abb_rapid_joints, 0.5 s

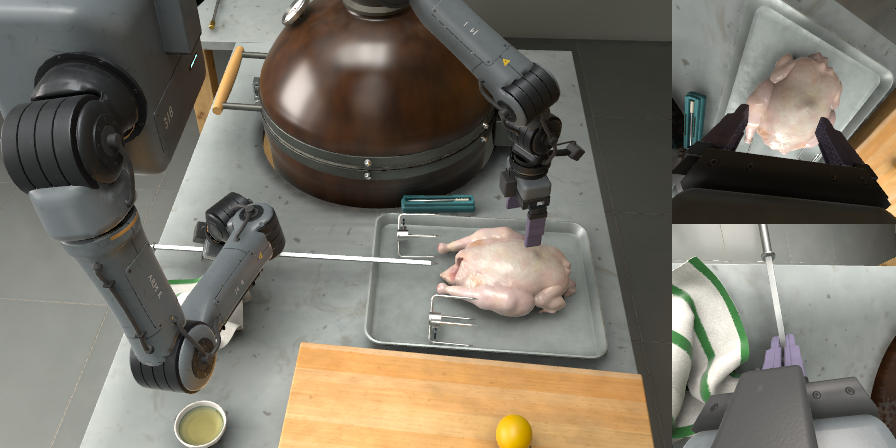R joints 10 12 -79 98 -64 -45 -41, 26 115 44, -40 37 -84, 0 91 41, 8. L joints 86 8 -127 51 -53 17 -24, 622 147 139, 5 -3 -100, 25 -97 4, 94. Torso joints 662. Base. Camera 425 -831 1102, -11 70 -71, 99 11 -4
T_ROB_R: MoveAbsJ [10.4,11.7,-78.9,97.9,-63.9,-45.2,-40.6], vmax, fine, tool0;
T_ROB_R: g_MoveTo 7.6;
T_ROB_L: MoveAbsJ [85.6,8.2,-127.3,51.4,-52.9,17.4,-23.7], vmax, fine, tool0;
T_ROB_L: g_MoveTo 94.0;
Set_torso [661.9];
Set_base [0.0,0.0,0.0];

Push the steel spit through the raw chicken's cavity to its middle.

T_ROB_R: MoveAbsJ [10.3,12.2,-79.4,98.1,-62.1,-46.0,-41.8], vmax, fine, tool0;
T_ROB_R: g_MoveTo 0.4;
T_ROB_L: MoveAbsJ [83.6,4.1,-128.3,50.6,-48.7,10.0,-33.9], vmax, fine, tool0;
Set_torso [663.2];
